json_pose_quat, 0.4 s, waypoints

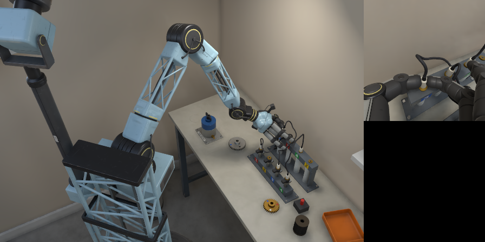R 605 -525 175, 24 -82 -52, -95 -30 5, 6, tips 0 -17 157, 30 94 176, 0 13 159, -30 95 176. Base. Camera -743 -604 1523, 65 31 -70, 36 -93 -7
{"arm": {"position": [0.605, -0.525, 0.175], "rotation": [0.306, 0.711, -0.504, 0.384], "gripper": 0.006, "thumb": [0.000, -0.017, 0.157], "index": [0.030, 0.094, 0.176], "middle": [0.000, 0.013, 0.159], "ring": [-0.030, 0.095, 0.176]}, "base": [0.000, 0.000, 0.000]}

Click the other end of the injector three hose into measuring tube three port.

{"arm": {"position": [0.605, -0.526, 0.161], "rotation": [0.307, 0.709, -0.504, 0.386], "gripper": 0.000, "thumb": [0.000, 0.005, 0.143], "index": [0.030, 0.095, 0.176], "middle": [0.000, -0.021, 0.133]}}
